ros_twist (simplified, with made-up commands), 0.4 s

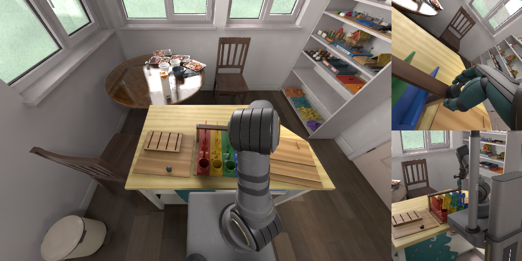R 499 -141 171, -1 1 -100, 93 -36 -1, 36, tips 13 15 104, 18 63 106, 3 63 105. Base. Head 0 52. Camera 15 159 752, 62 0 -78, 0 -100 0

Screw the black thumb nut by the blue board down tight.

twist: {linear: {x: -0.001, y: 0.001, z: 0.004}, angular: {x: -0.01, y: -0.01, z: 2.01}}
gripper: {position: 0.035}
thumb: {thumb_x: 0.000, thumb_y: 0.002, thumb_z: 0.000}
index: {index_x: 0.000, index_y: -0.001, index_z: -0.002}
middle: {middle_x: 0.000, middle_y: -0.005, middle_z: 0.001}
cmd_vel: {linear: {x: 0.000, y: 0.000}, angular: {z: 0.000}}
head: {pan: 0.00, tilt: 0.00}
